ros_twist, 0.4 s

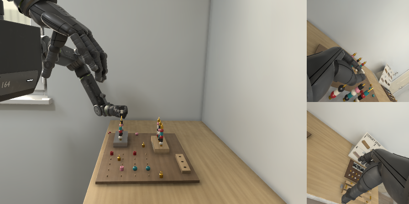R 434 -307 378, 0 0 -100, 100 0 0, 81, tips 13 -10 103, 18 89 104, 3 90 105, -11 90 102, -24 88 86. L 366 389 142, 27 -96 5, -96 -27 -4, 2, tips 13 -29 104, 13 -50 106, 6 -37 57, -8 -34 51, -18 -34 46. Base. Camera 608 -711 416, -8 98 -20, 100 9 3

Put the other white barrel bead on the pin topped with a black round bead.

right_twist: {linear: {x: 0.000, y: 0.000, z: 0.000}, angular: {x: 0.00, y: 0.00, z: 0.00}}
right_gripper: {position: 0.081}
right_thumb: {thumb_x: 0.000, thumb_y: 0.000, thumb_z: 0.000}
right_index: {index_x: 0.000, index_y: 0.000, index_z: 0.000}
right_middle: {middle_x: 0.000, middle_y: 0.000, middle_z: 0.000}
right_ring: {ring_x: 0.000, ring_y: 0.000, ring_z: 0.000}
right_little: {little_x: 0.000, little_y: 0.000, little_z: 0.000}
left_twist: {linear: {x: -0.001, y: 0.000, z: -0.006}, angular: {x: 0.00, y: 0.00, z: 0.00}}
left_gripper: {position: 0.000}
left_thumb: {thumb_x: 0.000, thumb_y: 0.000, thumb_z: 0.000}
left_index: {index_x: 0.000, index_y: 0.000, index_z: 0.000}
left_middle: {middle_x: 0.000, middle_y: 0.000, middle_z: 0.000}
left_ring: {ring_x: 0.000, ring_y: 0.000, ring_z: 0.000}
left_little: {little_x: 0.000, little_y: 0.000, little_z: 0.000}
cmd_vel: {linear: {x: 0.000, y: 0.000}, angular: {z: 0.000}}
